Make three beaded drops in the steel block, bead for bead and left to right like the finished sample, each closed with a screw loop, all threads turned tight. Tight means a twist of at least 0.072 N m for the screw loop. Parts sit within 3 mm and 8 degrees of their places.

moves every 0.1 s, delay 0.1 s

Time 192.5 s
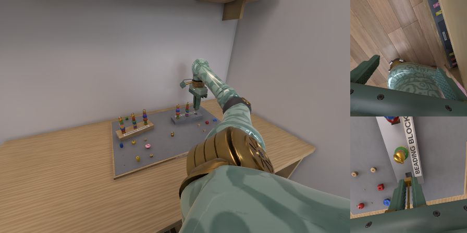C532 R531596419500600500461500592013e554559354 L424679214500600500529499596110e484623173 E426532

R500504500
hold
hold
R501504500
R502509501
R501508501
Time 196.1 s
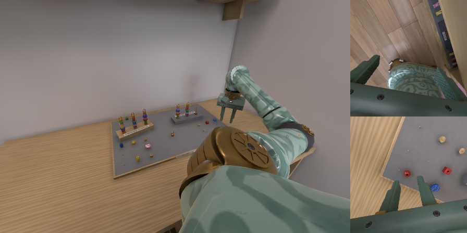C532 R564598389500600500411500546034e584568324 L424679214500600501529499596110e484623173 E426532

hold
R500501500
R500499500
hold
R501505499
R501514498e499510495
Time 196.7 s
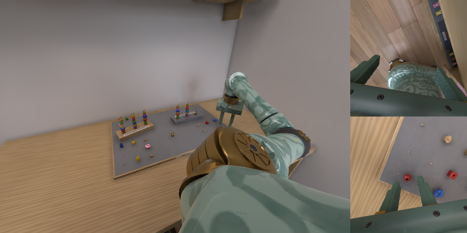C532 R564600389500600500411500546034e583570324 L423679214500600501529499596110e484623173 E426532

R501518498e499511494
R501515499e498510496
R500508500e498506498
R500504500
R500501499500500500466
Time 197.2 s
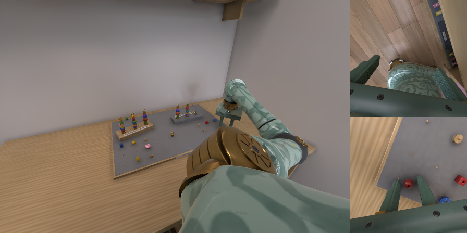C532 R564607388500600500411500546034e582575322 L423679214500600501529499596110e483623173 E426532

hold
hold
hold
hold
hold
R500488500
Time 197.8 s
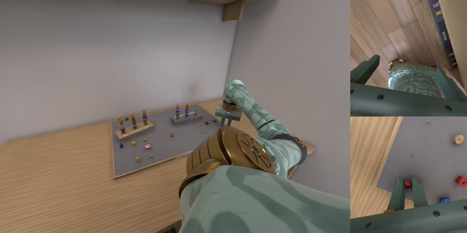C532 R564607388500600500411500546015e582574322 L423680214500600501529499596110e483623173 E426532

R499473500
R497462503
R493458507
R485461513
R478466520
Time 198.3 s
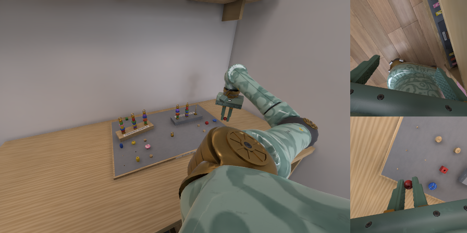C532 R560588392500600500411500546015e584557328 L423680214500600501529499596110e483623173 E426532

R472476526e480482529
R469485529e473491533
R467493531e469499532
R466497532e464504532
R467499531
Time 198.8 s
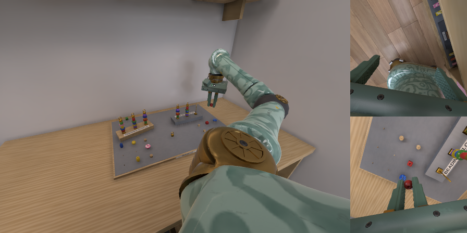C532 R543580408500600499411500546015e569551346 L423679214500600501529499596110e483623173 E426532

R469499530
R474499525e467500521
R481499518
R490499510
hold
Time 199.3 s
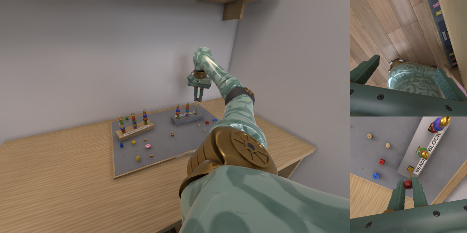C532 R531580420500600500411500546015e554549356 L424679214500600500529499596110e484623173 E426532

R501499500
hold
R500501500
R500506500
R501510500
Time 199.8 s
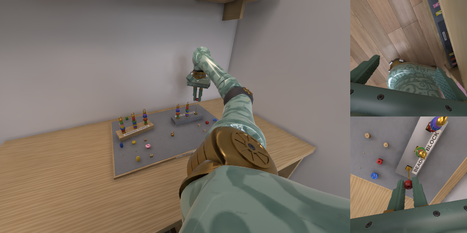C532 R531581420500600500411500546015e554550356 L424679214500600501529499596110e484623173 E426532

R501509500
R500506499
R500505499
R500506500
R500515500
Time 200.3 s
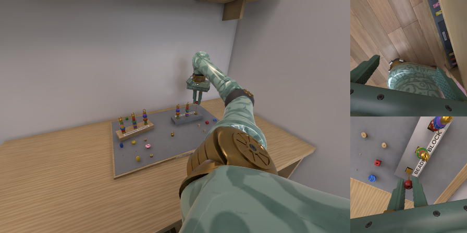C532 R531586420500600500411500546015e555551355 L424679214500600501529499596110e484623173 E426532

R500524500
R500528500
R500527500
R500518499
R500509499
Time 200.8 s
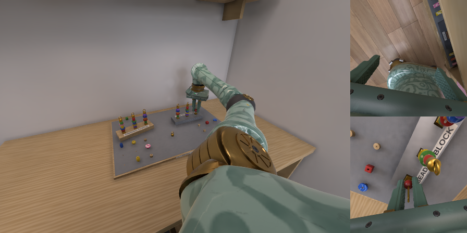C532 R531599420500600500411500546015e557556353 L424679214500600500529499596110e484623173 E426532

hold
hold
hold
R501499500500500500515
hold
hold
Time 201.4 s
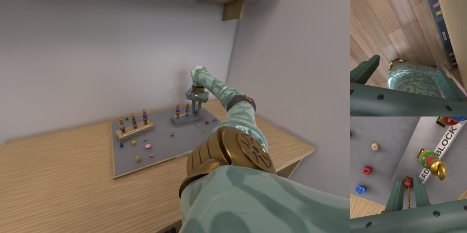C532 R531599420500600500411500546030e557556353 L424679214500600501529499596110e484623173 E426532

hold
R500492500
R500477500
R502463498
R505455497
